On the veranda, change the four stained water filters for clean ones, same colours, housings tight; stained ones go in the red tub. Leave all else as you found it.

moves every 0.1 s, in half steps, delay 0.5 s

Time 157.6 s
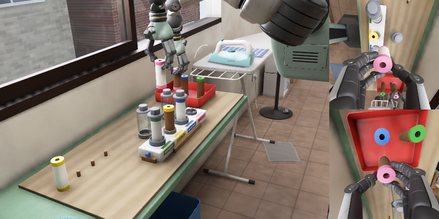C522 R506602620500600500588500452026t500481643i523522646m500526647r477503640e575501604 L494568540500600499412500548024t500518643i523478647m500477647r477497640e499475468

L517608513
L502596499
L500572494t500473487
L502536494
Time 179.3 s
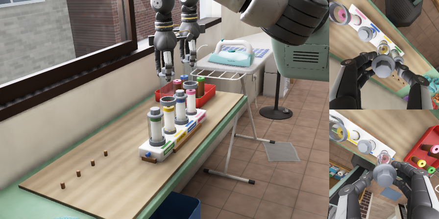C522 R520574560500600500486500599047t500469644i523525646m500533647r477523645e580474596 L497573520500600500515500401048t500532644i523475646m500466647r477476646e490478450

R504526499 L502528501499500502500
R502534499 L500534500
R502554499 L502554499
R502572499 L502572499
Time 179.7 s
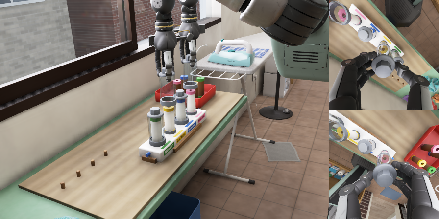C522 R520574560500600500486500599047t500469644i523525646m500533647r477523646e580475596 L497573521500600500515500401048t500532644i523475646m500466647r477476646e491477450

R501578498 L501578496
R501568498e473536498 L501568498e491540516
R503544497 L502544499e496524513
R503518497 L503518497
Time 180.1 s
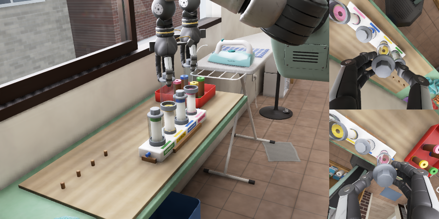C522 R520580560500600501486499599047t500469644i523525646m500533647r477523646e578477596 L497579521499600499515500401048t500532644i523475646m500466647r477476646e490480453

L503504497
hold
R502498499
Li500517495m500528492
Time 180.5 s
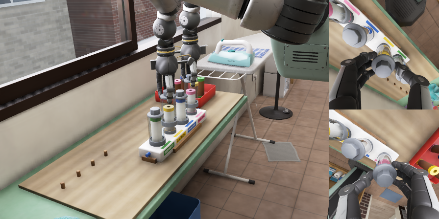C522 R520596560501600501486499599047t500469644i523525646m500533647r477523646e573486597 L497595521500600499515499401048t500532644i523475646m500466647r477476646e487490456

hold
hold
hold
R502498499
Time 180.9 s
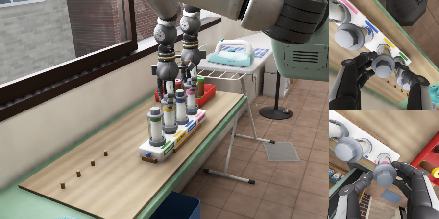C522 R521598560500600501486499599047t500469644i523525646m500533647r477523646e572487597 L497598521499600499515500401048t500532644i523475646m500466647r477476646e487491457

hold
Ri500481495r500484495
hold
R501498498
R500500500498500499500 L500498500499500498500
R500500506494500498500 L498496506493500496500
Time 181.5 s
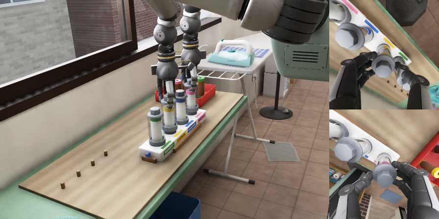C522 R521598560500600501486499599047t500469644i523525646m500533647r477523646e572487597 L497598521499600499515500401047t500532644i523475646m500466647r477476646e487491457

R500502508 L498498508493500496500
R500504506 L500502506
R502504499 L501504498
R502500492 L502502492
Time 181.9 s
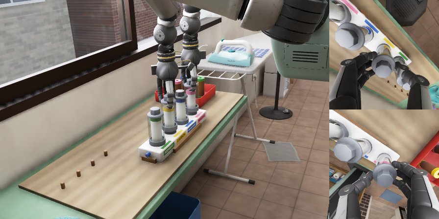C522 R520598560500600501486499599047t500468644i523525646m500533647r477522645e572487597 L497598521500600499515499401047t500532644i523475646m500466647r477476646e487491457

R503500490 L503500490
R500502492 L502500492
R502502494 L502500494
R502500494502500501500 L502500492502500501500
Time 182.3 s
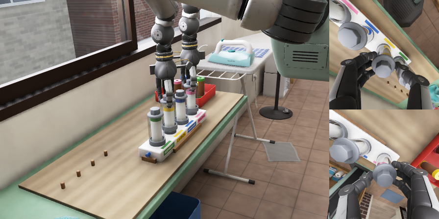C522 R520600562501600498486502599047t500468644i523525646m500533647r477522645e573489598 L496599523502600496515495401047t500532644i523475646m500466647r477476646e488492460

R502500494504500501500 L504500493504500501500
R502498494504500501500 L504500495506500502500
R503498497
L501498498502500501500
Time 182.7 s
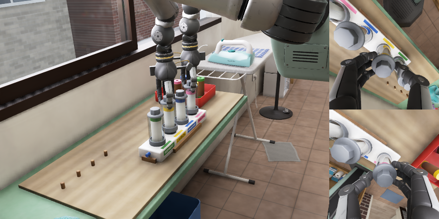C522 R520600561501600499486502599047t500468644i523525646m500533647r477522645e573489598 L496599522502600496515496401048t500532644i523475646m500466647r477476646e487492459

hold
R502498499
hold
R501500498500502500500 L502500499500504500500
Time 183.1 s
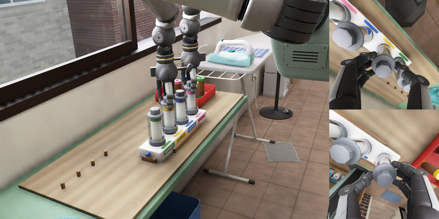C522 R520600560500600501486499599047t500468644i523525646m500533647r477522645e572489597 L496600521501600500515499401047t500532644i523475646m500466647r477476646e486493457

R501502498498508499500 L503502497499510502500
R501504498498518499500 L502504499499518502500
R502502499500528500500 L501500498499528502500
R502502499500542500500 L501500498502540501500
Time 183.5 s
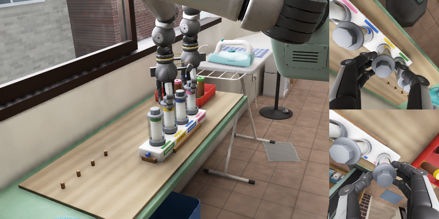C522 R520601560500600501486499599047t500468644i523525646m500533647r477522645e572489597 L496600521501600500515500401047t500532644i523475646m500466647r477476646e486493456

R502502499498556499500 L501502498500554500500e507486506
R501502498498572499500 L500500500500572500500
R500502500498590499500 L502500501500590500500
R500502500498600499500e500520506 L502502501500598500500e514476517
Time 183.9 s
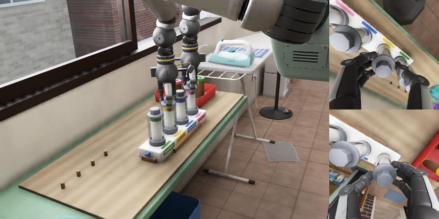C522 R520601560500600500495500600047t500468644i523525646m500533647r477522645e572490598 L497600521500600499505499400048t500532644i523475646m500466647r477476646e486493457

R500502500498606499500 L504502501500604500500
R500500500499604502500 L504500501500602500500
R500500500499606502500 L504500501500606500500e509492511
R500500500498604499500 L506500500500604500500
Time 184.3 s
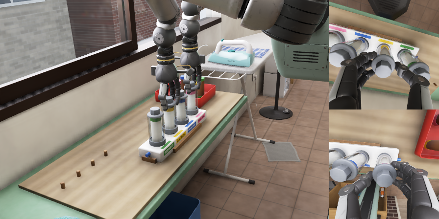C522 R520601560500600500540499592047t500468644i523525646m500533647r477522645e572492599 L496600521500600500460500408047t500532644i523475646m500466647r477476646e488490458

R501500502498604499500 L506500500500606500500e501504504
R501500502499602502500 L506500500500604500500
R501500502499604502500e500498500 L506500500500602500500e501502504
R501500502500606500500e497490497 L507500498500604500500e499504504
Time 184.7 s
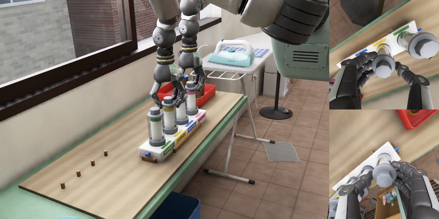C522 R520601560500600500593499537047t500468644i523525646m500533647r477522645e572497600 L496600521500600500408500462048t500532644i523476646m500466647r477476646e490484460

R501500502500602500500 L507500498500604500500e499504502
R503500503500602500500e501508502 L507500498500604500500e499504502
R503500503502606501500e501496498 L507500498500604500500e499504502
R503500503502604501500 L505500497500604500500e499504502
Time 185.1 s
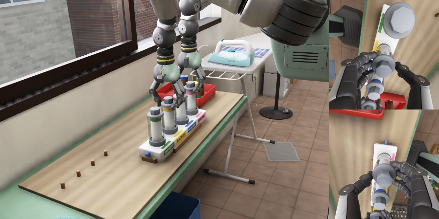C522 R519601560501600500592499461047t500468644i523525646m500533647r477522645e573501602 L496600522500600500408500539048t500532644i523476646m500467647r477476646e491483461

R504500501500604500500e501510502 L506500495500606500500e499504502
R504500501500604500500e500496500 L506500495500604500500e498504501
R506500502502604501500 L504500495500604500500e498504501
R506500502502604501500t500534487m500471491 L504500495500604500500e498506501
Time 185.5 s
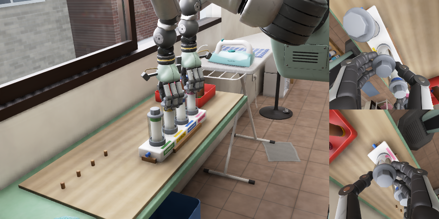C522 R519601561501600499539499408047t500468644i523525646m500533647r477522646e573501602 L497600522500600500461500592048t500532644i523476646m500467647r477476646e491483461

R506500502500604500500e499500498 L503500497500604500500e499506502
R504500501500594500500e495490494 L503500497500594500500e498508501
R504500499501574498500 L501500496500574500500
R504500499501550498500 L501500496500548500500
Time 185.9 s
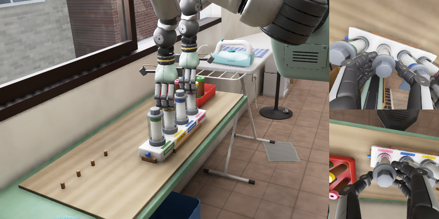C522 R519601561500600499463499407047t500468644i523525646m500533647r477522646e574500602 L497601522500600500537500593048t500532644i523476646m500467647r477476646e491483461

R504500501500522500500 L501500496500520500500
hold
hold
R502500499t500526491i500486496m500477494r500488496 L501500498500502500500t500473491i500512497m500521495r500513496
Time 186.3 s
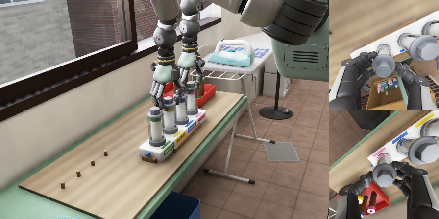C522 R520602561500600500411499455047t500468644i523525646m500533647r477522645e574500603 L497601521500600500589500545048t500532644i523476646m500467647r477476646e491483461

R501500498502500499500t500509498i500495499m500492499r500496499 L499500498t500490498i500504499m500507499r500505499
Rt500499500i500501500m500501500r500501500 Lt500501500i500499500m500499500r500499500
R501500498500494500500 L501500498500494500500
R501500498500478500500i500501500m500501500r500501500 L501500498500478500500i500499500m500499500r500499500
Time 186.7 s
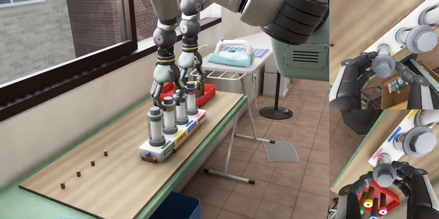C522 R520602561500600499405499470047t500468644i523525646m500533647r477522645e574501603 L497601521500600501595500531048t500532644i523476646m500467647r477476646e492483461

R501500498500458500500t500500499i500501500m500501500r500501500 L501500498500458500500t500499500i500499500m500499500r500499500
R501498498500428500500t500498500i500503500m500503500r500503500e496482493 L503498497500428500500t500502500i500497500m500497500r500497500
R499498496500402500500t500494500i500509500m500506500r500510500 L503498497500404500500t500506500i500490500m500493500r500490500
R501496496502392501500t500491501i500513500m500507500r500517501 L503498497500394500500t500509500i500484500m500493500r500487500
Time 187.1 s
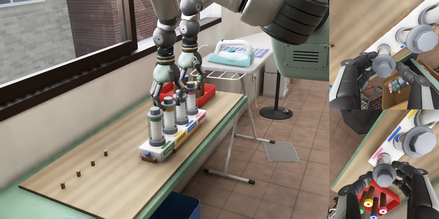C522 R520602561500600500405500469051t500466644i523527646m500535647r477523646e573501603 L497601521500600500595500531051t500535645i523475646m500466647r477475646e492482461

R501496496502390501500t500494501i500510500m500504500r500513501e493480489 L502496499500390500500t500507500i500488500m500496500r500490500
R503496497500390500500t500498501i500504500m500501500r500507501 L502496501500390500500t500503500i500495500m500499500
R503498497500390500500m500498500r500501500e493478488 L502498501500390500500t500499500m500502500
R502498499502390501500t500501500 L500498500500388500500
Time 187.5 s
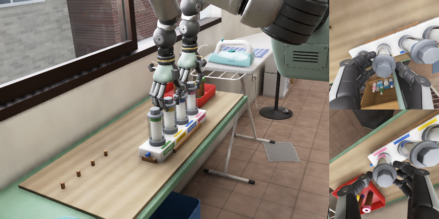C522 R520602561500600500425500433054t500465644i523530647m500537647r477526646e573499602 L497601521500600500574500567054t500536645i523472646m500464647r477473646e490485460

R501496498502390501500 L498498499500390500500e492524498
R501498496500390500500 L501498498500392500500
R501498498500388500500e494478486 L503498497500388500500
R502500499500388500500 L501498498500388500500
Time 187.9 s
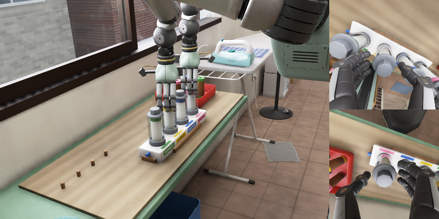C522 R520601561500600500498500400065t500459645i523540647m500542647r477540647e573495600 L497600521500600500502500600066t500542645i523460646m500459647r477462646e487491457

R501498498500388500500e497496495 L501500496500388500500e498504501
R501498496499390502500 L503500497500390500500
R502498499501390502500e498504499 L502498499500390500500e501498504
R502498499502388501500e498506499 L501498498500388500500e500496506
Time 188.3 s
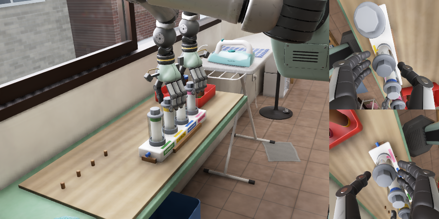C522 R520601561500600500572500431063t500459645i523539647m500540647r477539647e572490598 L497600521500600500428500569063t500541645i523460646m500460647r477462646e485497456

R502498499500390500500 L502498499500390500500
R501498498500392500500e498502499 L503500497500392500500e499502502
R501498496502392501500 L501500496500390500500e501498502
R502500499502390501500e498504499 L501496498500388500500e501496502
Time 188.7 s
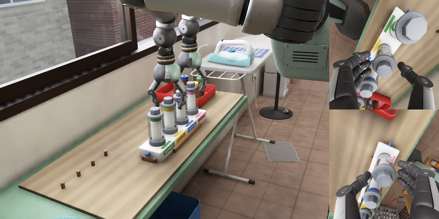C522 R520601561500600500600500508063t500459645i523539647m500540647r477539647e571487596 L497600521500600500400500493063t500541645i523461646m500460647r477462646e484499455

R502498499500394500500e499508504 L503498497500394500500e500500500
R502498499500412500500 L503498497500412500500
R501498498500434500500 L502498499500436500500
R501500498500464500500 L501500498500466500500
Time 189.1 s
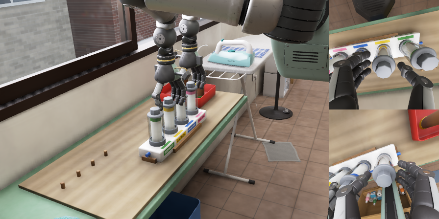C522 R520601561500600500562500579063t500459645i523539647m500540647r477539647e571487596 L497600521500600500439500421063t500541645i523461646m500460647r477462646e484500455

R502498499
L502498499502498501500
hold
hold
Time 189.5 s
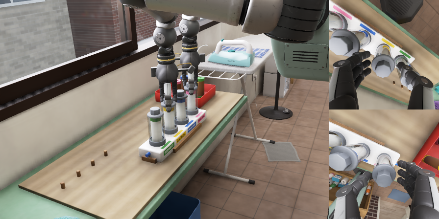C522 R520601561500600500496500600063t500459645i523539647m500540647r477539647e571487596 L497600521500600499505499400063t500541645i523461646m500460647r477462646e484499455

R503498497500504500500t500502500i500498500m500498500r500498500 L501500496500506500500t500498500i500502500m500502500r500502500
R503500497500508500500t500505500i500495500m500495500r500495500 L502500494500508500500t500495500i500505500m500505500r500505500
R503500497500508500500t500509500i500492500m500491500r500491500 L503498497500508500500t500491500i500508500m500508500r500508500
R503498497500508500500t500511500i500489500m500489500r500489500 L502498499500510500500t500489500i500511500m500511500r500511500
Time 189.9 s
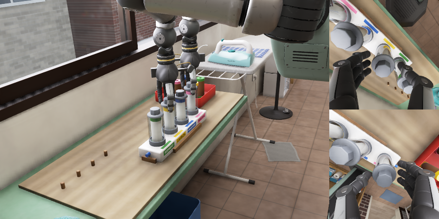C522 R520601561500600500486500599063t500459645i523539647m500540647r477539647e571486596 L497600521500600500515500401063t500541645i523461646m500460647r477462646e483501454

R501498498500526500500t500504499i500498500m500498499r500498500 L501498498500526500500t500497500i500501500m500502500r500501500e504492507
R501498498500548500500t500513497i500495499m500493498r500495499 L501498496500548500500t500489497i500504499m500506498r500503499
R501498498500576500500t500527491i500489497m500485496r500490497 L503498497500576500500t500476492i500509497m500514496r500509497
R501498498500598500500t500535486i500484496m500480495r500484496 L502500499500598500500t500468487i500515496m500521495r500515496e509478511
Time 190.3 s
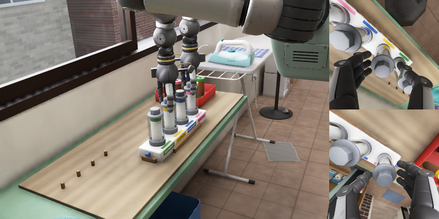C522 R520601560500600500489500599058t500462645i523537647m500537647r477536647e571487596 L497600521500600500511500401058t500539645i523463647m500463647r477464646e483501454

R501498502500606500500t500532486m500478494r500488496 L502498501500606500500m500523495
R501498502500610500500t500535485i500482495m500472493r500485496e502520509 L502498501499610502500t500467487i500515497m500528494r500519496
R503496503500610500500 L504498501499608502500
R503496503500610500500 L504498501500610500500e514472517
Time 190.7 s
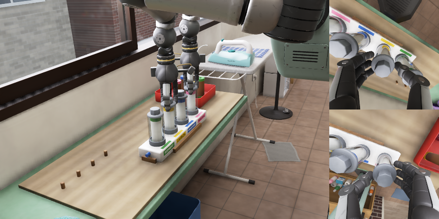C522 R520601560500600500516500599049t500468645i523529646m500535647r477529646e571488597 L497600521500600500484500401050t500532644i523470646m500464647r477470646e484499454

R503496503500610500500 L504498501498610499500t500466486
R505496504500608500500 L506498502499608502500
R505496504500610500500e502522507 L506498502499610502500
R505496504500608500500 L506498500499608502500
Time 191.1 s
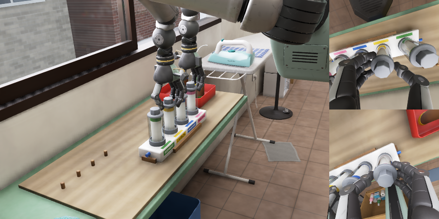C522 R519602560501600500581500558047t500470644i523527646m500535647r477525645e572493599 L496601521500600500419500442048t500530644i523474645m500464646r477473645e486494456

R505498504500606500500 L506498500500606500500e518474518
R506498502500608500500e503510505 L506498500500608500500e509490511
R506496502500610500500e499494498 L506498500500610500500
R506498500500610500500 L506498500502610501500e499506504
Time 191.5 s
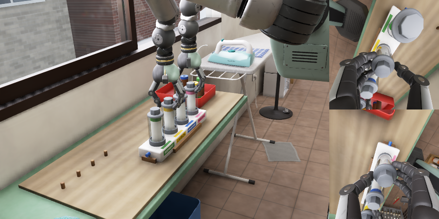C522 R519602560501600500598499480047t500470644i523527646m500535647r477525645e572498601 L496601521500600500402500520047t500530644i523475646m500465647r477473646e488488458

R506498500500608500500 L506498500501608502500
R507496498500608500500e499496498 L505498497500608500500e498506501
R505498497500608500500e495490494 L505498497500608500500
R505498497500610500500 L505498497502610501500e497506497
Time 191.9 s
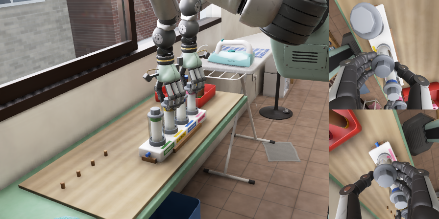C522 R519602561500600500553500415047t500470644i523527646m500535647r477525645e573501602 L496601522500600500446501584047t500530644i523475646m500465647r477473646e491484461

R506496495498608499500e497498497 L505498497502608501500e495508496
R504496495498606499500e495494496 L503498497501606498500e493510494
R504496495500586500500 L503498497501586498500
R503496497500562500500 L503498497502564501500
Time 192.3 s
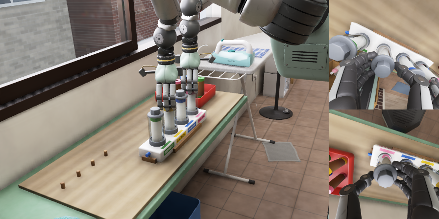C522 R520602561500600500475500403047t500470644i523527646m500535647r477525646e574501603 L497601522500600499525501597047t500530644i523475646m500465647r477473646e492483462

R501496496500532500500 L502498499502534501500
R501496496500512500500 L501498498
hold
hold
